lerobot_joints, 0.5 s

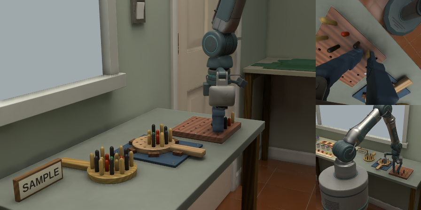R joints 27 50 109 0 21 -45, 488 -230 854, 0 0 -100, -32 95 0, 16. Torso joints 282. Base. Camera 235 839 1200, 37 -90 -25, -93 -38 -2
{"j1.pos": 26.7, "j2.pos": 50.1, "j3.pos": 108.6, "j4.pos": 0.0, "j5.pos": 21.2, "j6.pos": -45.1, "grip.pos": 18, "t1.pos": 282.0, "forward.pos": 0.0, "left.pos": 0.0, "turn_left.pos": 0.0}

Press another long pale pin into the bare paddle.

{"j1.pos": 26.7, "j2.pos": 50.1, "j3.pos": 108.4, "j4.pos": 0.1, "j5.pos": 21.4, "j6.pos": -45.2, "grip.pos": 1, "t1.pos": 281.9, "forward.pos": 0.3, "left.pos": 0.1, "turn_left.pos": 0.0}
